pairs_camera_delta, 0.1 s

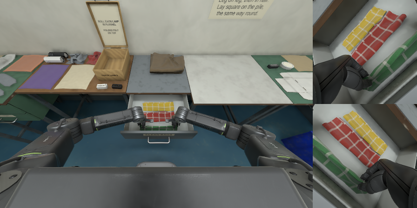R 122 154 724, 2 85 53, -4 -53 85, 0, tips 13 29 106, 19 42 106, 3 43 106, -10 39 103, -23 40 92. L -89 154 725, -3 85 53, -5 53 -85, 1, tips 12 -28 105, 16 -42 105, 3 -42 106, -11 -38 102, -23 -40 92. Base. Head 0 56. Camera 1388, 0 -56 -83

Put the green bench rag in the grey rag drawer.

R: position x=+0 y=+9 z=+14 rotation rx=-0.3 ry=+0.1 rz=+0.0 grip=-1 thumb thumb_x=+1 thumb_y=+21 thumb_z=-8 index index_x=-3 index_y=-11 index_z=-5 middle middle_x=+1 middle_y=-6 middle_z=-3 ring ring_x=+0 ring_y=+0 ring_z=+0 little little_x=+0 little_y=+1 little_z=+0 | L: position x=+0 y=+8 z=+14 rotation rx=-0.3 ry=+0.0 rz=+0.0 grip=-1 thumb thumb_x=+2 thumb_y=-20 thumb_z=-7 index index_x=+0 index_y=+10 index_z=-4 middle middle_x=+0 middle_y=+5 middle_z=-2 ring ring_x=+0 ring_y=+0 ring_z=+0 little little_x=+0 little_y=+0 little_z=+0 | base forward=+0 left=+0 turn_left=+0.0 | head pan=-0.2 tilt=+0.0
